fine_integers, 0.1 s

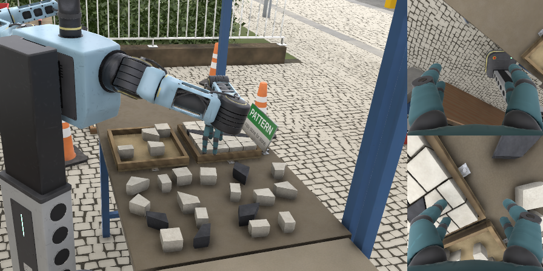R 443 -258 920, 1 1 -100, -91 -42 -1, 96, tips 19 -56 131, 19 56 131, -19 56 131, -19 -56 131. L 352 404 1090, 0 0 -100, 0 -100 0, 112, tips 19 66 131, 19 -66 131, -19 -66 131, -19 66 131. Base. Camera -761 -1058 1646, 74 52 -44, 60 -80 7
44334,-25772,91997,-26437,16795,-37,9582,1871,-5614,13123,1857,5588,13123,-1857,5582,13088,-1857,-5585,13138,35211,40429,108997,31375,-6,15,11170,1855,6610,13105,1857,-6609,13104,-1857,-6609,13104,-1857,6613,13102,0,0,0

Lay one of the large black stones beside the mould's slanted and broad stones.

43253,-32946,91482,-25286,18648,56,9570,1868,-5603,13089,1857,5611,13055,-1857,5590,13080,-1857,-5593,13124,35215,40448,109000,31376,-8,15,11170,1855,6610,13104,1857,-6609,13104,-1857,-6609,13104,-1857,6613,13102,6,-4,1
